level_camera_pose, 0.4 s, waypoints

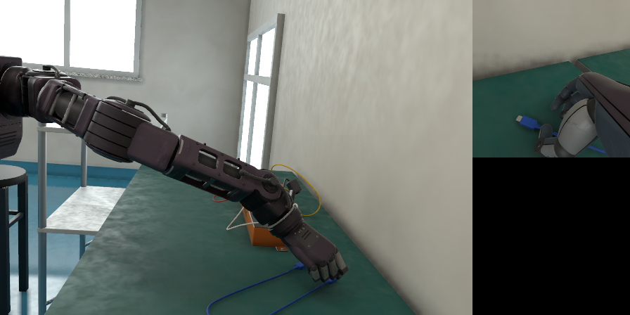R 198 349 730, 36 87 35, 69 0 -72, 12, tips 14 22 90, 14 57 91, 6 37 63, -8 34 55, -18 33 50. Base. Camera 376, 2 20 98, 100 -9 0
R549587433536587535569500428012t500500500i500500500m500500500r500500500l500500500 B500500500

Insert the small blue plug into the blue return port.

R553595437536586535571500429013t500499500r500500499l500500499
